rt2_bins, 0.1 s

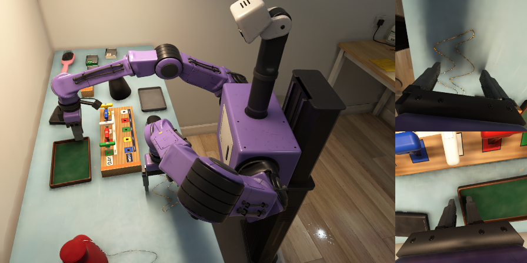R 643 -139 38, 0 0 -100, -24 97 0, 26. L 331 86 30, 0 0 -100, 98 18 0, 91. Base. Camera 296 670 768, -8 -75 -66, -100 6 6

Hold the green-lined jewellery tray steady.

0 128 128 126 128 128 128 185 128 128 127 128 128 128 8 128 128 128
